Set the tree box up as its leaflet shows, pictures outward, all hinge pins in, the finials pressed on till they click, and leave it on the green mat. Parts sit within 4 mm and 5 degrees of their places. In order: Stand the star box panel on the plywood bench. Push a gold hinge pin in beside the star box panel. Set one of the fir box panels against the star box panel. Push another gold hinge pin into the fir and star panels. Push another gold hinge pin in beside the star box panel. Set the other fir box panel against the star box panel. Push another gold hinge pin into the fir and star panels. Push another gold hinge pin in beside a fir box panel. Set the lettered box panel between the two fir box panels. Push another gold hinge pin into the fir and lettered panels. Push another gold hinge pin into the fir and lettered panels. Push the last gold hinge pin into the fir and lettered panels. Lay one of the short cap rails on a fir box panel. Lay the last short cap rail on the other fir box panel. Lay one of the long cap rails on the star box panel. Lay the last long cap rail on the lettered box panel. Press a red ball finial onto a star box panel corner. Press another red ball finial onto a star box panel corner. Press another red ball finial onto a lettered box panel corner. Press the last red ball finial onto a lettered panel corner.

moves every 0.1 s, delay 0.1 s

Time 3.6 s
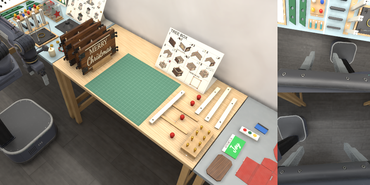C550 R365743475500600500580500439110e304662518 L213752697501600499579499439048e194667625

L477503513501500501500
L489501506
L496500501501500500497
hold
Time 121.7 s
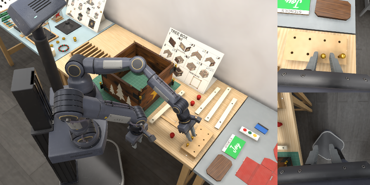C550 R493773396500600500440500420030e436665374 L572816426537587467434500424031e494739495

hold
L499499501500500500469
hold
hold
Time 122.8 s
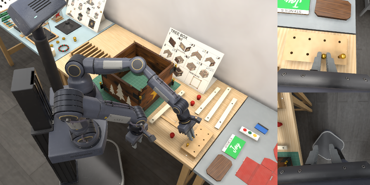C550 R493773396500600500440500420030e436665374 L572815426537587467434500425013e494738495

L499468500e499486504
L498464502
L496459513
L492456526499502500500
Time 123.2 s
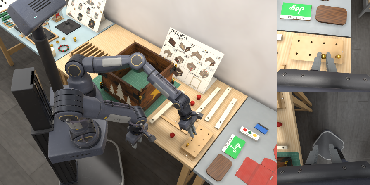C550 R493773396500600500440500420030e436665374 L572804427538587468434500424013e494732497

L488456540499504500500
L485462549500505500500
L485465553500505500500e484479551
L485465553500505500500e481482549
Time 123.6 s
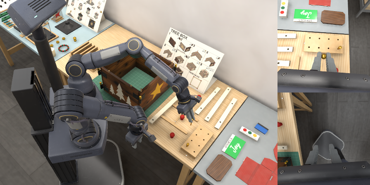C550 R493773396500600500440500420030e436665374 L567785444536586465431500428013e488716519

L484465553500505501500e478484546
L484465553500505501500
L485465553500505500500
L485464553500505500500
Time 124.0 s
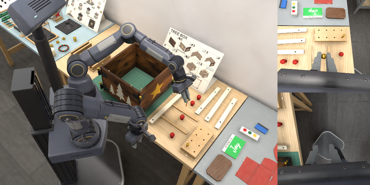C550 R493773396500600500440500420030e436665374 L562772464534587463426500432013e481711533

L484464553500506500500
L485464553500505500500e475493529
L485465553500505500500e476495525
L485465552500505501500e477495521
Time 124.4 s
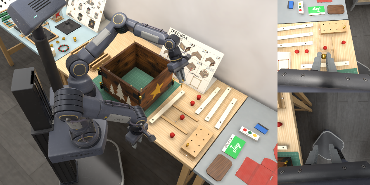C550 R493773396500600500440500420030e436665374 L556757486531586461421500438013e469705547

L484465552500505501500
L483466553500505500500
L480473554500505500500
L476479554500505500500
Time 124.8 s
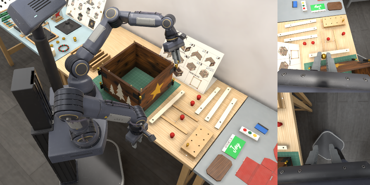C550 R493773396500600500440500420030e436665374 L549741512528587458416500445013e457702557

L471489556500505500500e474502520
L466498554500506500500e472505522
L463508552500505500500e468506522
L462513548500505500500
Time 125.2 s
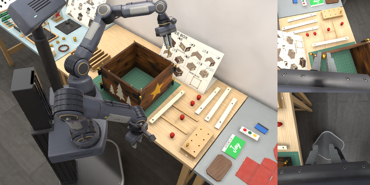C550 R493773396500600500440500420030e436665374 L537737536524586456412500452013e444703566

L460517549500505501500
L460516549500505501500
L460517548500505500500
L460516547500505500500e473511513
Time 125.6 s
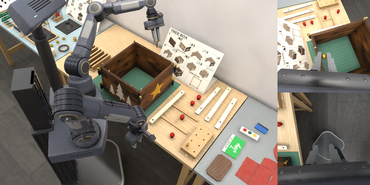C550 R493773396500600500440500420030e436665374 L523744554521586454409500457013e433704572

L461516547500505500500e477513512
L460517548500505500500e480513510
L460517548501505501500e483513508
L461516547501505501500
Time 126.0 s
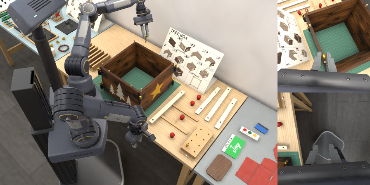C550 R493773396500600500440500420030e436665374 L504752578518586452406500465013e421711577

L463515545500505500500
L466516540500504500500
L477518525500503500500
L490518506501503500500
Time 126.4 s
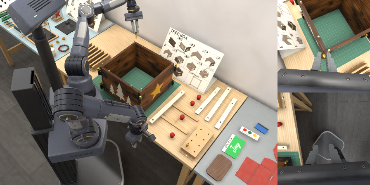C550 R493773396500600500440500420030e436665374 L491758595515586452404500471013e418715580

L501515492
L506510485
L505505489
L501501495
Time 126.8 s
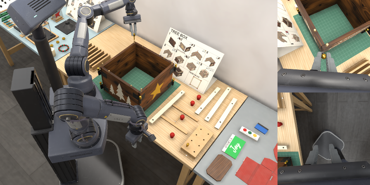C550 R493773396500600500440500420030e436665374 L490765594513587452404500474013e416717580

hold
hold
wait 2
L500498498
hold
